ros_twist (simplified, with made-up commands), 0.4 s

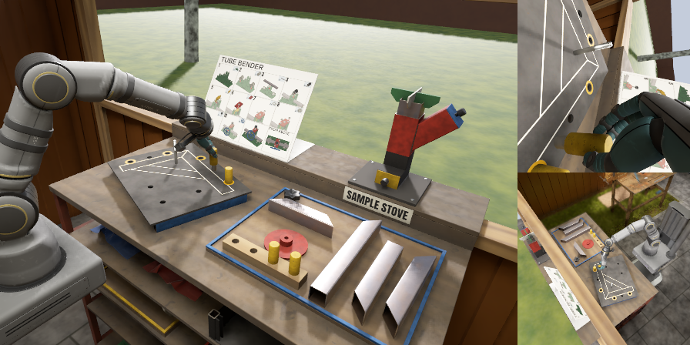R 573 -73 133, 42 -24 -87, 49 87 0, 18, tips 12 25 104, 18 56 105, 3 55 105. Base. Camera -132 -738 604, 72 50 -48, 59 -80 4

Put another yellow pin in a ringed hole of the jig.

twist: {linear: {x: 0.121, y: 0.201, z: -0.031}, angular: {x: 0.01, y: 0.00, z: 0.24}}
gripper: {position: 0.003}
thumb: {thumb_x: 0.000, thumb_y: 0.000, thumb_z: 0.000}
index: {index_x: 0.000, index_y: 0.000, index_z: 0.000}
middle: {middle_x: 0.000, middle_y: 0.000, middle_z: 0.000}
cmd_vel: {linear: {x: 0.000, y: 0.000}, angular: {z: 0.000}}
